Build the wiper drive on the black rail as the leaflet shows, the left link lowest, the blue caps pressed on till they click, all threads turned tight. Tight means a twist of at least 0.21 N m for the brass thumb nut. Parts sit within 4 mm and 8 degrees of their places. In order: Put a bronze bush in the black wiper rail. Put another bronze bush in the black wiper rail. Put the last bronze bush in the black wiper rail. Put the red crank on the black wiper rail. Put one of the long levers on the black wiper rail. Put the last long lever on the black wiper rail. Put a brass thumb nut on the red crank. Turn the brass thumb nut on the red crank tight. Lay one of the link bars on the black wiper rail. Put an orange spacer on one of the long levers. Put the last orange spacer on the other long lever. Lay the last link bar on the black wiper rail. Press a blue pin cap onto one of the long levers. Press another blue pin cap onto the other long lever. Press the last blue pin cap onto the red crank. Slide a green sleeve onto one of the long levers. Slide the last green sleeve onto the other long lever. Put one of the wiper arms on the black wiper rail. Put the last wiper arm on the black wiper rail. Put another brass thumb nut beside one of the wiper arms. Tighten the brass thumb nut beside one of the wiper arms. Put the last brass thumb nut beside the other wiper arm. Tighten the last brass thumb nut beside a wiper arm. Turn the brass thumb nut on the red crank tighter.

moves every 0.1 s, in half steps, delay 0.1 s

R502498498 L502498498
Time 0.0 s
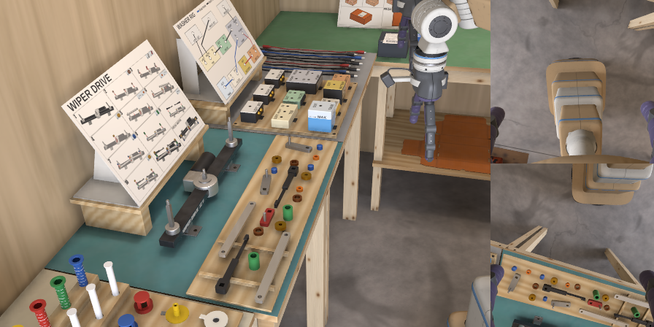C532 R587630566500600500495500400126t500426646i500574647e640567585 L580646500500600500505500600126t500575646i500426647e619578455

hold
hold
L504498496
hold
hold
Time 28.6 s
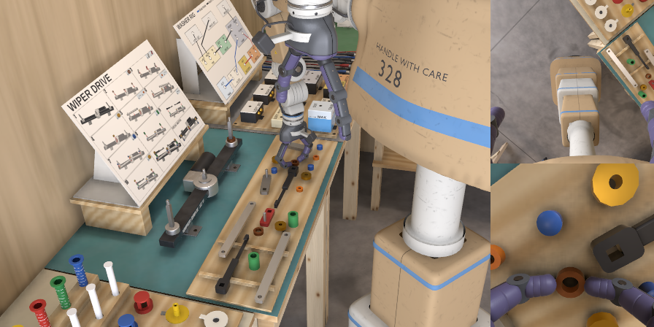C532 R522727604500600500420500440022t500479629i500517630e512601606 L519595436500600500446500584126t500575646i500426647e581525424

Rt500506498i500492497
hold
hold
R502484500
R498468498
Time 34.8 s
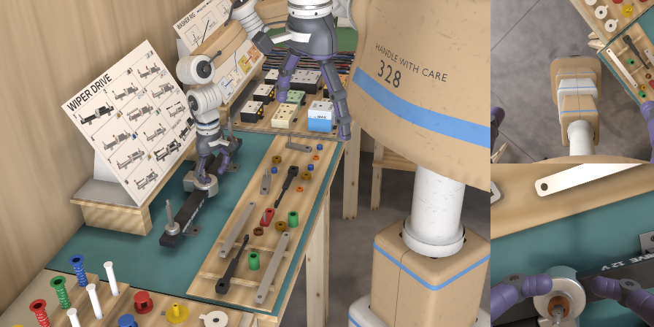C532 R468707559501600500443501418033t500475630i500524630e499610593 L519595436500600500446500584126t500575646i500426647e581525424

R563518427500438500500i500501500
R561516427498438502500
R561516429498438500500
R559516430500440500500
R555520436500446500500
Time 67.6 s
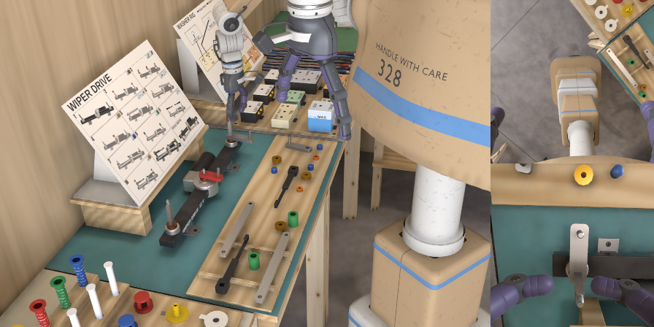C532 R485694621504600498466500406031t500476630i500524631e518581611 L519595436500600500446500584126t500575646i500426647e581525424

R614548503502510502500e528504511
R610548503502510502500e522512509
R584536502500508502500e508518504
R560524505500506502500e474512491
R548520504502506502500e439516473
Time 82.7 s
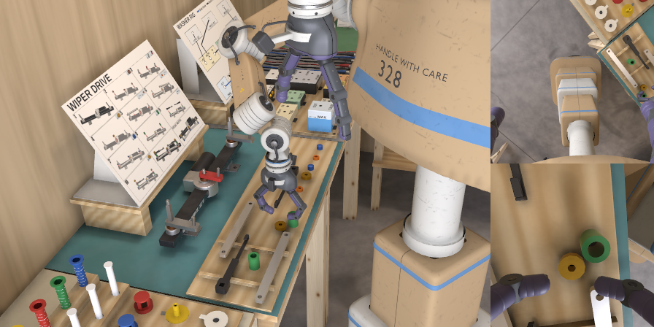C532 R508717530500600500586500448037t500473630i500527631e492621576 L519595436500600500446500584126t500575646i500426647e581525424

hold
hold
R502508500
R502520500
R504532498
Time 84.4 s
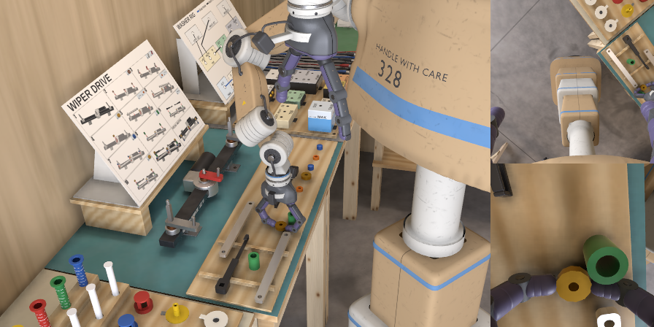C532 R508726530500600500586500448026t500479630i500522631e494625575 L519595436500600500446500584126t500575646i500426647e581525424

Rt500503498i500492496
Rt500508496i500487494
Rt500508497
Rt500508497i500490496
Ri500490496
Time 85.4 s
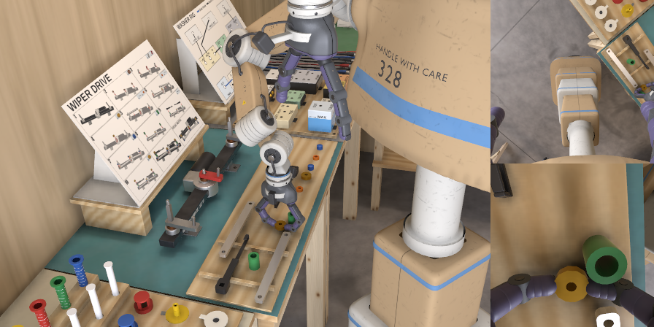C532 R508725530500600500586500448023t500479629i500519629e494624575 L519595436500600500446500584126t500575646i500426647e581525424

R490428510500502500500
R467432531500506500500
R440448551502512500500
R421456567500516500500
R411456574500516500500
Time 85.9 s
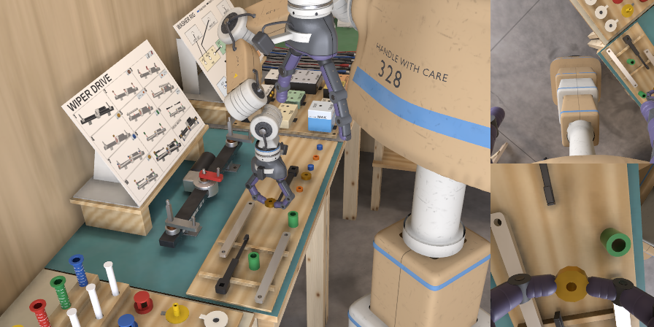C532 R500710536500600500583500444023t500479629i500519629e492613583 L519595436500600500446500584126t500575646i500426647e581525424

R409456578500516500500
R409456576500516500500
R407456576500518500500
R409460576502518500500
R421476569502516500500
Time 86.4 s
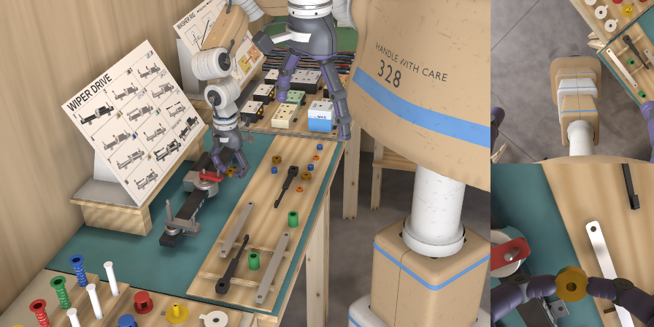C532 R475700557500600499573499432023t500479629i500519629e497597595 L519595436500600500446500584126t500575646i500426647e581525424

R431492559500512500500
R454504540500508502500
R473508523502506502500
R490506510
hold
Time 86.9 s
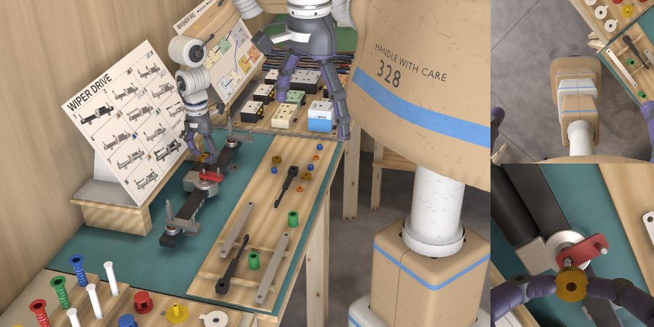C532 R459698571501600499566499425023t500479629i500519629e496597595 L519595436500600500446500584126t500575646i500426647e581525424

hold
hold
R504504498
R504514498502500500500
R504522498504500500500
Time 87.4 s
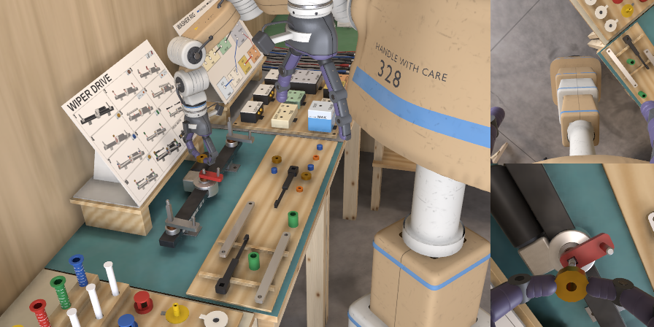C532 R459699571500600500566500425023t500479629i500519629e496597594 L519595436500600500446500584126t500575646i500426647e581525424

R504522500
R504518500502500502500
R504514500
R504512500e492504490
R504508498
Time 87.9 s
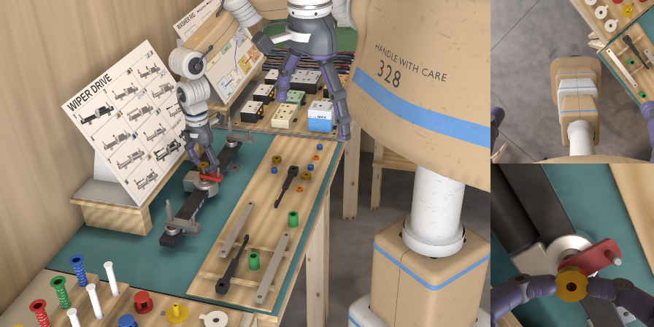C532 R459706571500600502566502425023t500479629i500519629e495601592 L519595436500600500446500584126t500575646i500426647e581525424

R502502498
hold
hold
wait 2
R504496500498546500500t500509496i500487495
R502496500496594502500i500487494
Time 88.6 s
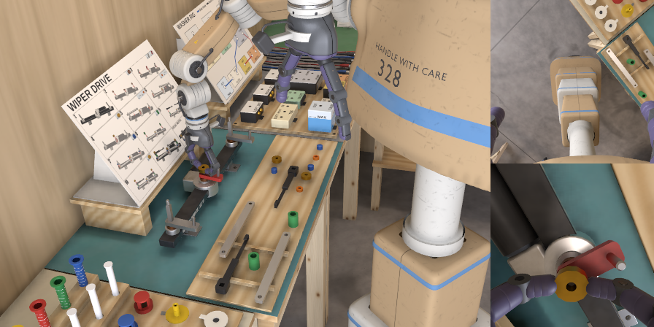C532 R459707571500600502566502425023t500479629i500519629e494601591 L519595436500600500446500584126t500575646i500426647e581524424

R502496500496612502500t500510495i500486494
R504496498498614500500
R504496498500616500500
R502496498500616500500i500485493
R502496498500612500500
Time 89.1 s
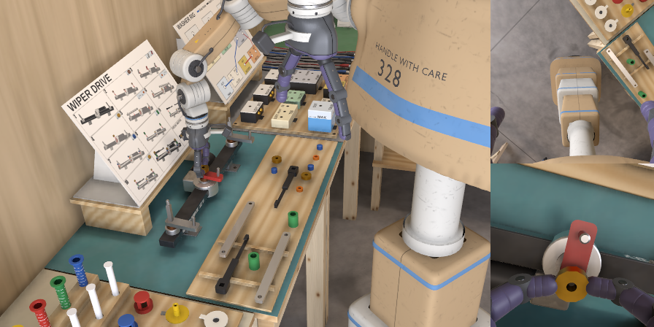C532 R459707571500600500476500403022t500480629i500519630e495602592 L519595436500600500446500584126t500575646i500426647e581524424

R504496500500616500500
R504496500500616502500
R504496500500608502500t500507496i500489495
R504496498500566500500t500503499i500496499
R504496498500528500500t500499500i500501500
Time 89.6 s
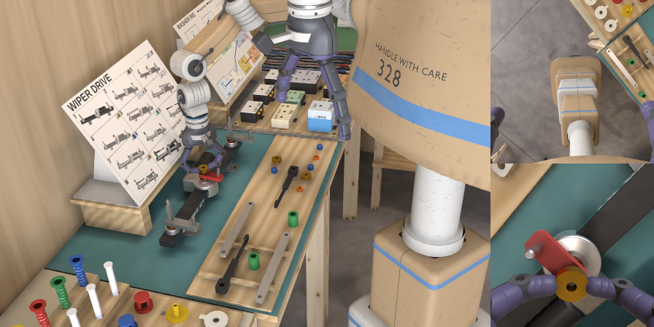C532 R459707572500600500405500470022t500480629i500518630e496603593 L519595436500600500446500584126t500575646i500426647e581524424

Rt500497500i500503500
R504498498500492500500t500495500i500504500
R504498500500452500500t500495500i500506500
R504496500500410500500t500497500
R504496500500390500500i500502500e492492496
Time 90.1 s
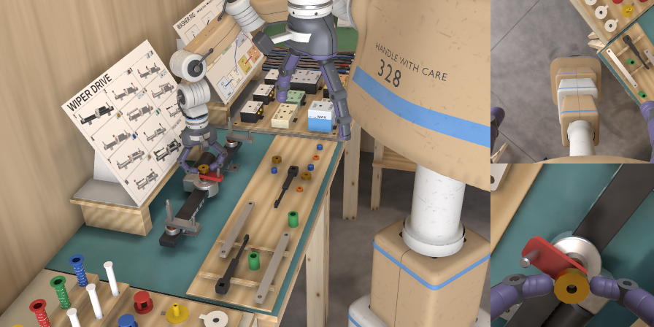C532 R459707571500600500405500468032t500475630i500523630e496604593 L519595436500600500446500584126t500575646i500426647e581524424

R502496500500388500500
R502496500500384502500
R504496500500388502500
R504496500500386500500
R502496498500386500500
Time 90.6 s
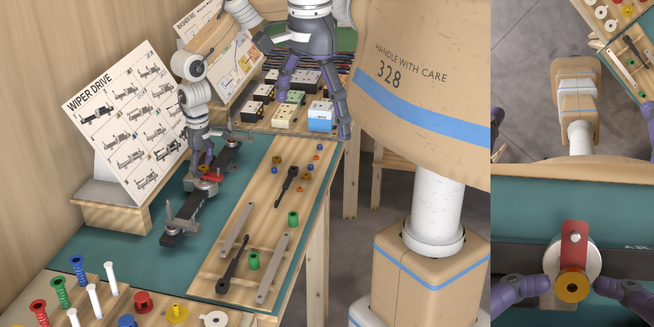C532 R459707572500600500479500402036t500473630i500525631e495602593 L519595436500600500446500584126t500575646i500426647e581525424

R504496498502388500500
R504496498502396500500t500506500i500495500
R504496500500432500500
Ri500495500
R502496500500496500500t500498500i500495500
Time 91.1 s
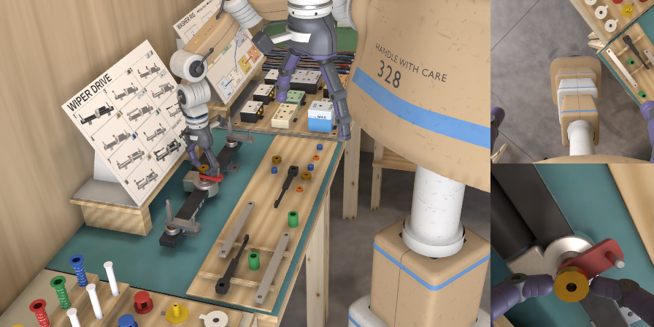C532 R459707571500600500564500423028t500478630i500522631e495601592 L519595436500600500446500584126t500575646i500426647e581525424

Rt500498500i500498499
Rt500503498i500492496
Rt500508496i500487493
Rt500508496i500486492
Rt500509497i500485493
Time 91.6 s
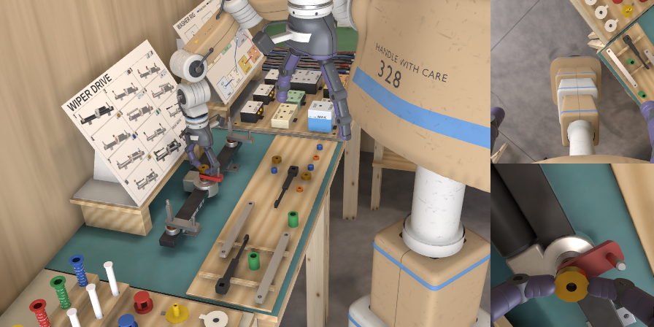C532 R459707571500600500566500425024t500479629i500519630e494601592 L519595436500600500446500584126t500575646i500426647e581525424

hold
hold
hold
R504496500500546502500
R504496500500594502500
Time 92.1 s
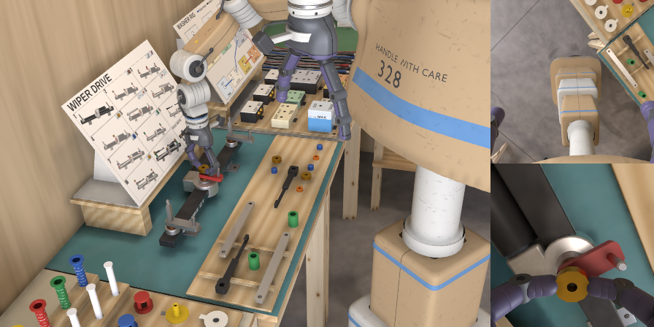C532 R459707571500600500563500422023t500480629i500519630e494601592 L519595436500600500446500584126t500575646i500426647e581525424

R504496500500612500500
R504496500500614500500
R504496500500614500500
R504496500500614500500e498502496
R504496498498614500500
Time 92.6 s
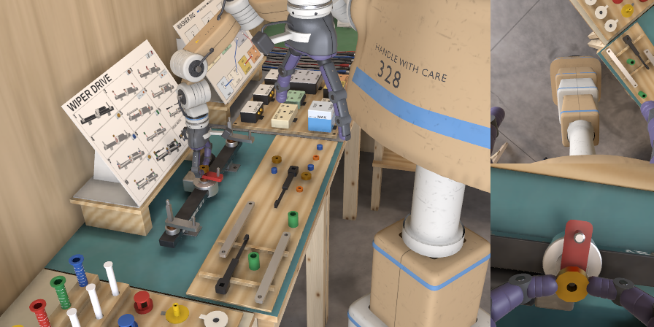C532 R459707572500600500467500406023t500480629i500519630e495602593 L519595436500600500446500584126t500575646i500426647e581525424

R504496498500614500500
R504496498500614500500
R504496500500608500500t500506497i500488495
R504496498500570502500t500502499i500496498
R504496498500528502500t500499500i500501500
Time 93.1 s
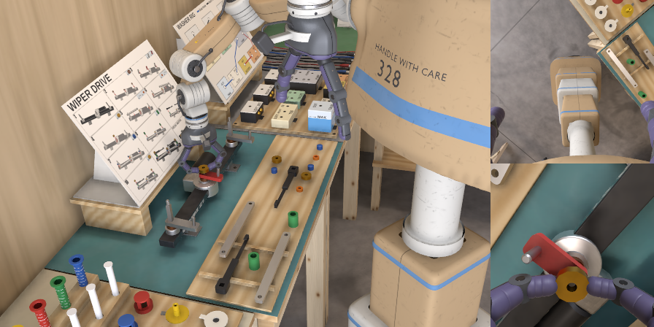C532 R459707572500600500403500476023t500480629i500519630e496603592 L519595436500600500446500584126t500575646i500426647e581525424

Rt500497500i500503500
R504496498500492500500t500495501i500504500
R504498500500452500500t500494501i500505500
R502498500500410500500t500497500
R502496500500390500500i500502500
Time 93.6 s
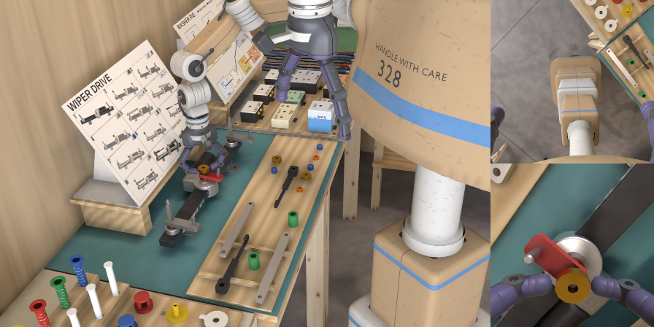C532 R459708572500600500409500459034t500474630i500524631e496603593 L519595436500600500446500584126t500575646i500426647e581525424

R502496500500388500500
R504496500500388500500
R504496498500386500500
R504496498500386500500
R502496498500384500500e492492494
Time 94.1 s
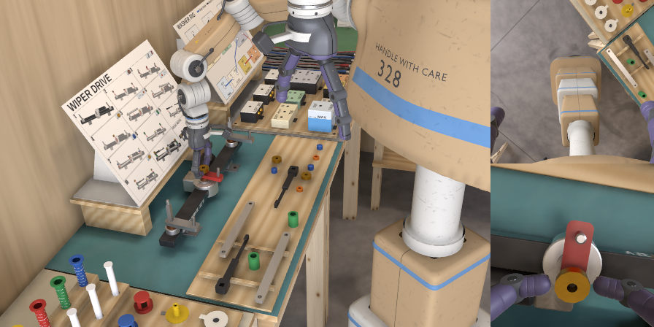C532 R459707572500600500489500401036t500474629i500526631e495602592 L519595436500600500446500584126t500575646i500426647e581525424

R502496500500386500500
R502496500500396502500t500506501i500495500
R504496500500434502500
R504496500500474500500i500495500
Rt500498500i500498500
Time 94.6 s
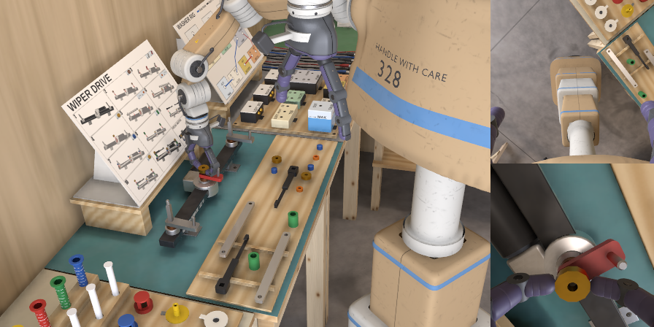C532 R459707572500600500565500424028t500478631i500522631e494601592 L519595436500600500446500584126t500575646i500426647e581525424

Rt500501498i500494497
Rt500505496i500489494
Rt500509495i500485492
R504496500t500508496i500486493
Rt500509497i500485494
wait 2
R504496500500546500500i500485493
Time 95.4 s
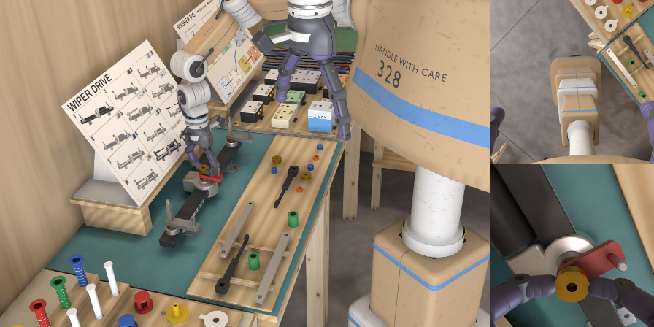C532 R459708571500600500566500425024t500479629i500520630e494601592 L519595436500600500446500584126t500575646i500426647e581525424

R504496500500594500500
R504496500500614500500
R502496500500614500500
R502496500500614500500
R502496500500614500500
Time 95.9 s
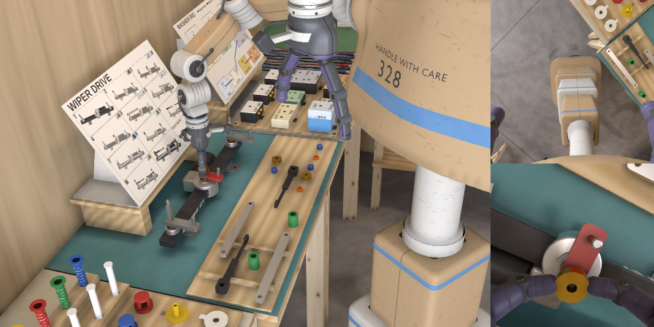C532 R459708572500600500497500400023t500480630i500519630e495602592 L519595436500600500446500584126t500575646i500426647e581525424

R504496500500612500500
R504496500500616500500
R504496498500616500500
R504496498500604500500t500506497i500489495
R504496500500568500500t500502499i500496499
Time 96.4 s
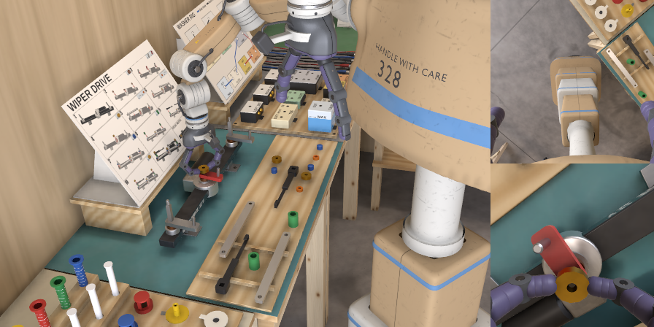C532 R459708572500600500412500452023t500480630i500519630e496603593 L519595436500600500446500584126t500575646i500426647e581525424

R504496500500528500500t500499500i500501500
Rt500497500i500503500
R504496498500492502500t500495501i500504500
R504496498500452502500t500496500e494494496
R504496500500410500500
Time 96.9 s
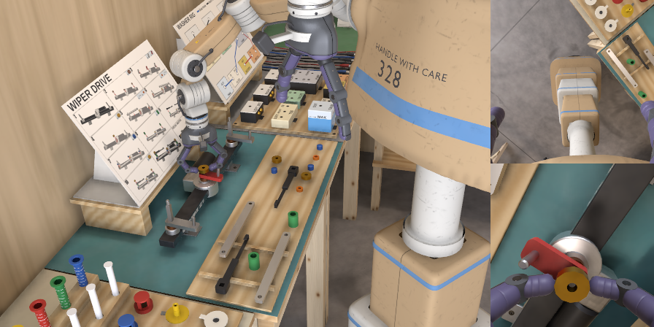C532 R459708572500600500402500480030t500476630i500522631e496604593 L519595436500600500446500584126t500575646i500426647e581525424

R502496498500390500500
R502498498500384500500i500501500
R502496498500384500500
R504496500500386500500i500501500
R504496500500388500500i500501500
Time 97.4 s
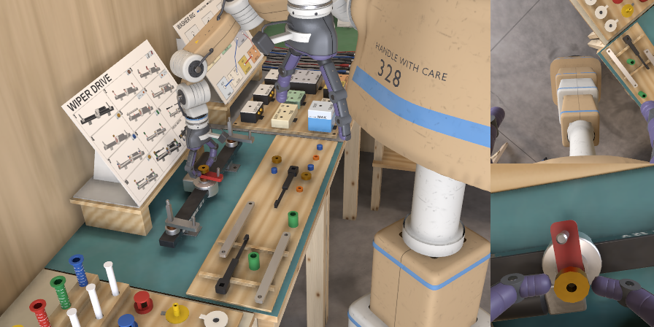C532 R459708571500600500460500409034t500474630i500524631e495602592 L519595436500600500446500584126t500575646i500426647e581524424

R502496498500388502500
R504496498500384502500
R504496500500392500500t500505500i500495500
R504496500500432500500
Rt500505500i500495500
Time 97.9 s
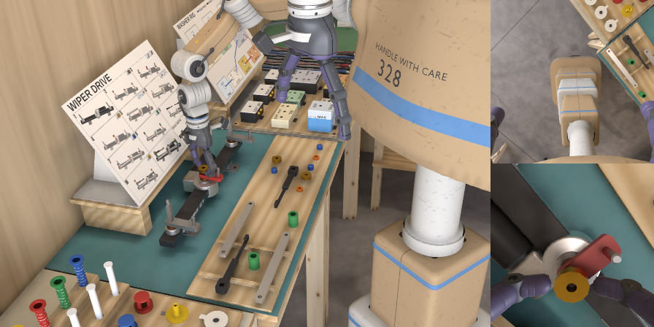C532 R459708572500600500557500418033t500475630i500525631e495601592 L519595436500600500446500584126t500575646i500426647e581524424

Ri500495500
Rt500497500i500498500
Rt500501498i500494497
Rt500505497i500489494
Rt500509496i500485492
hold
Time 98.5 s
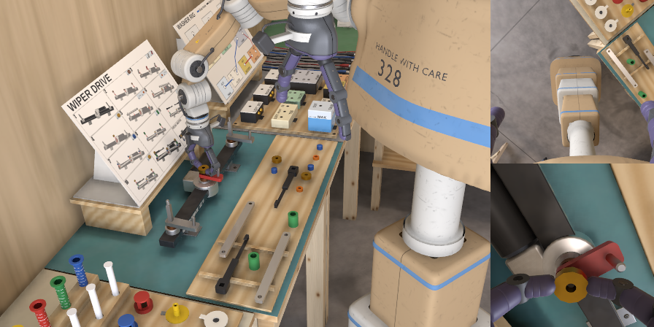C532 R459708571500600500566500425023t500479629i500518630e495601592 L519595436500600500446500584126t500575646i500426647e581524424

Rt500509497i500485493
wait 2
Rt500508496i500484492
R502496500500506500500
R502496500500546500500
R502496500500588500500
R502496500500610500500
R502496500500614500500
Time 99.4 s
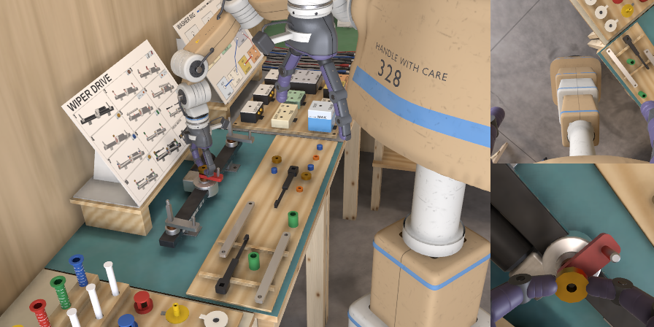C532 R459708571500600500538500408022t500480629i500518630e495602592 L519595436500600500446500584126t500575646i500426647e581524424

R502496500500618500500e496502496
R504496500500616500500
R504496500500616500500
R504496500500616500500
R504496500500614500500
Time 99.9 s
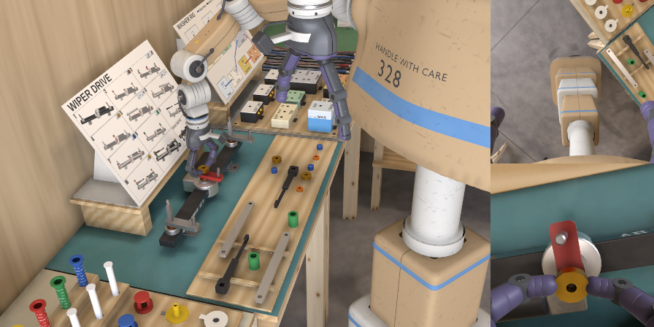C532 R459708571500600500439500420022t500480629i500518630e495602592 L519595436500600500446500584126t500575646i500426647e581525424

R504496500500606500500t500506497i500488495
R504496500500570500500t500502499i500496498
R504496500500526500500t500499500i500501500
Rt500497500i500503500
R504496500500492500500t500495501i500504500
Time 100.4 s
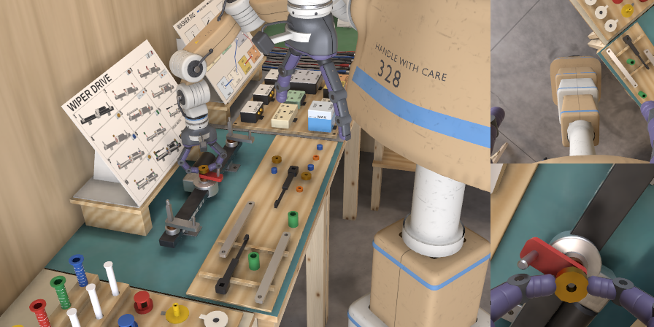C532 R459708572500600500402500481024t500479629i500519631e496603592 L519595436500600500446500584126t500575646i500426647e581525424

R504496500500452500500t500494501i500506500
R504496498500410500500t500497501
R502496498500390500500i500503500
R502496498498386500500t500501500
R504496500500386500500
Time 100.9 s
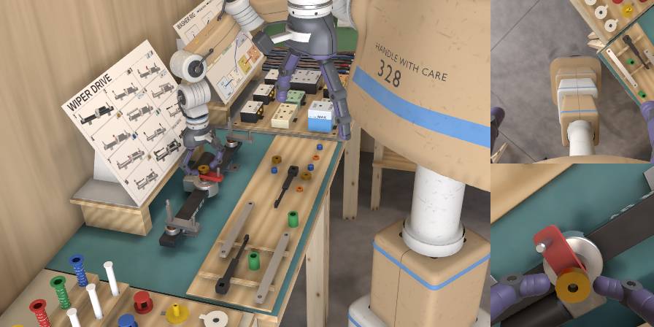C532 R459708572500600500426501433036t500473630i500526631e495603592 L519595436500600500446500584126t500575646i500426647e581525424

R504496500500386502500
R504498498500386500500
R502498498500388500500
R502496498500388500500e492494494
R504496500500396500500t500505500i500495500
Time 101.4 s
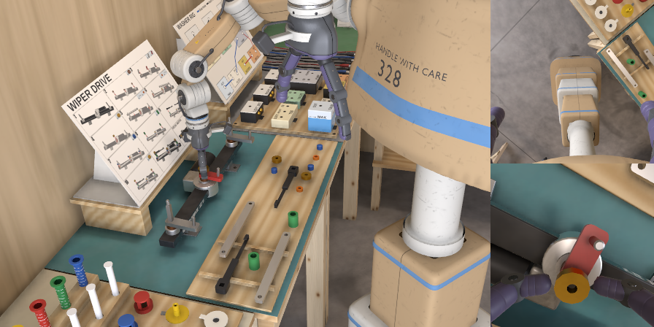C532 R459708572500600500521500402036t500474630i500526631e495602592 L519595436500600500446500584126t500575646i500426647e581525424

R504496500500434500500
Ri500495500
R502496498500496502500t500498500i500495500
Rt500499499i500497499
Rt500504497i500492496
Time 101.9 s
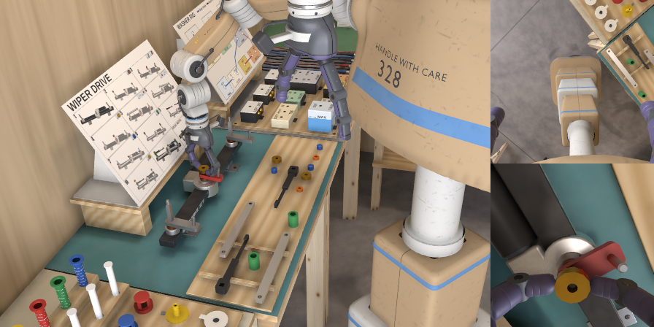C532 R459708572500600500566500425028t500477631i500522631e494601592 L519595436500600500446500584126t500575646i500426647e581525424

Rt500508496i500487493
Rt500508496i500486492
Rt500509496i500484492
hold
Rt500508497i500485493
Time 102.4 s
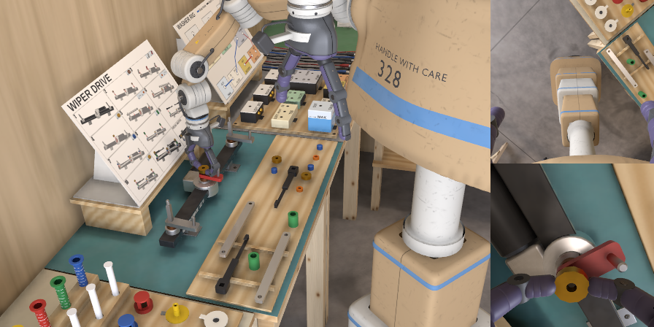C532 R459708571500600500566500425024t500479629i500519630e494601592 L519595436500600500446500584126t500575646i500426647e581525424

hold
hold
R504494500500546500500
R504496500500594500500
R504496500500614500500
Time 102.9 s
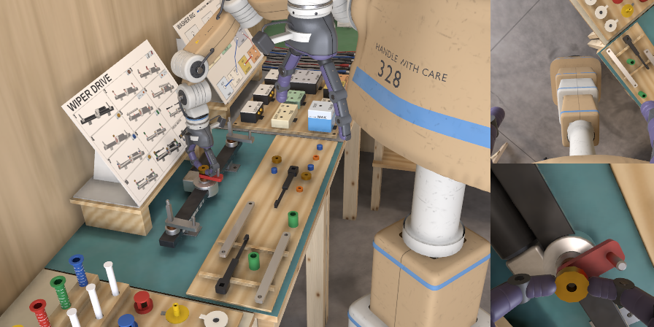C532 R459708571499600500556500417024t500479629i500519630e495601592 L519595436500600500446500584126t500575646i500426647e581525424

R504496500500614500500
R504496500500612500500
R504496500498614500500
R504496500498614500500
R504496500500614500500
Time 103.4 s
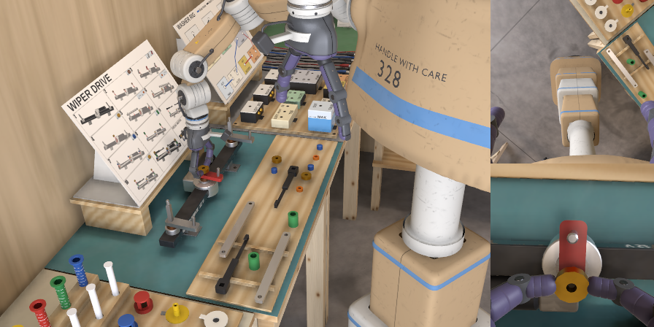C532 R459708571500600500457500410024t500479629i500519630e495603592 L519595436500600500446500584126t500575646i500426647e581525424

R504496500500616500500
R504496498500606500500t500506497i500488495e498502496
R504496498500568500500t500502499i500496499
R504494498500528500500t500499500i500501500
Rt500497500i500503500
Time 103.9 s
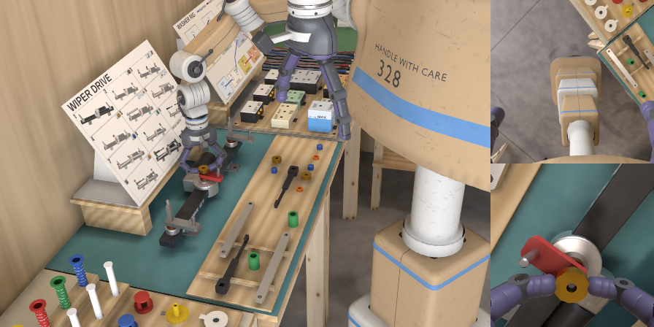C532 R459708572500600500402500479024t500479629i500520630e495603592 L519595436500600500446500584126t500575646i500426647e581524424

R504496498500492502500t500495500i500504499
R504496498500452502500
R502496500500410500500t500498500i500502500
R502496500500390500500i500502500
R504498500500388500500
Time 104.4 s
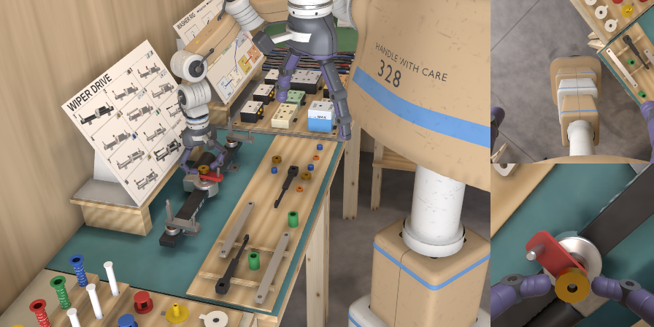C532 R459708571500600500414500450034t500474629i500524630e495603592 L519595436500600500446500584126t500575646i500426647e581525424

R504496500500388500500
R502496498500384500500t500500501
R502496498500386500500
R502496498500388500500
R504496500500384500500
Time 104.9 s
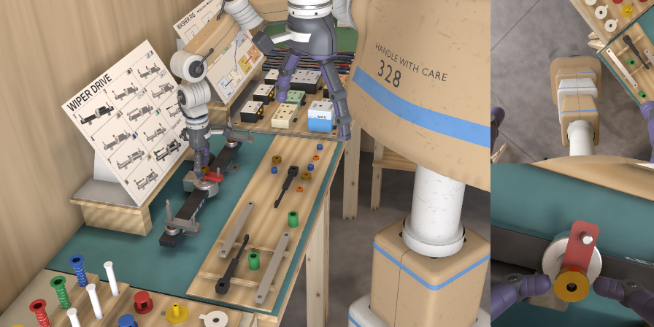C532 R459708571500600500499500400035t500474630i500525630e495602592 L519595436500600500446500584126t500575646i500426647e581525424

R504496500500394500500t500505500i500496501
R504496500500434500500
R504496500500474502500t500505500i500495501
Ri500495500
Rt500497500i500497500
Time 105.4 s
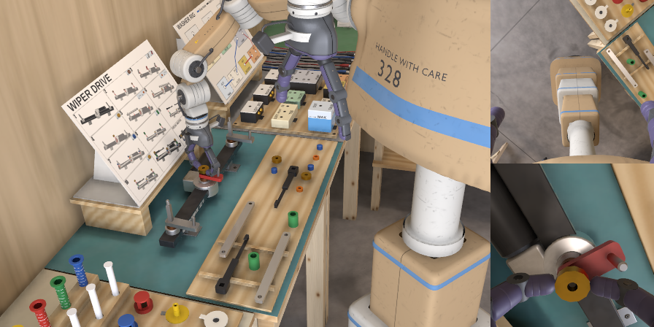C532 R459708572500600500566500425028t500478630i500522631e495601592 L519595436500600500446500584126t500575646i500426647e581525424

Rt500501498i500494497
Rt500505496i500489494
R502498500t500508496i500487493
Rt500503498i500493496
Rt500505499i500490497
Rt500506498i500489495
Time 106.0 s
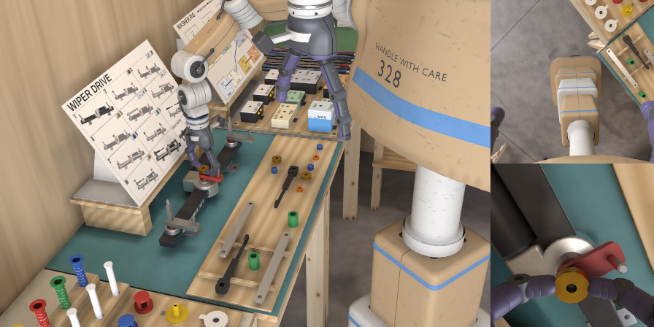C532 R459708572500600500566500425024t500479629i500519630e495601592 L519595436500600500446500584126t500575646i500426647e581525424

Rt500507498i500487495
Rt500507497i500486493
R502496500500508500500t500508496i500484492
R502496500500546500500
R502496500500588500500
R502496500500608500500e496502496
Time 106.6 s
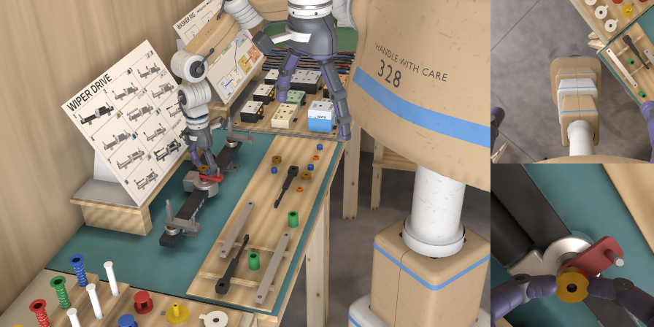C532 R459708572500600500548500412023t500480629i500519630e495602592 L519595436500600500446500584126t500575646i500426647e581525424

R504496500500616500500
R504496500500616500500
R504496500500618500500
R504496500500614500500
R504496500500612500500
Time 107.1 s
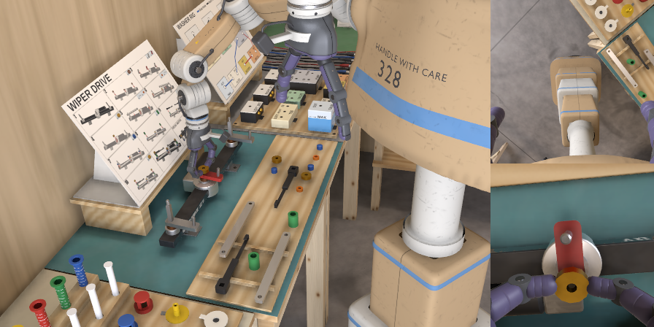C532 R459708571500600500447500415023t500480629i500519630e495602592 L519595436500600500446500584126t500575646i500426647e581525424

R504496500500614500500
R504496500500606500500t500506498i500488495
R504496500500570500500t500502499i500496498
Rt500499500i500501500
R504496498500504500500t500497500i500503500
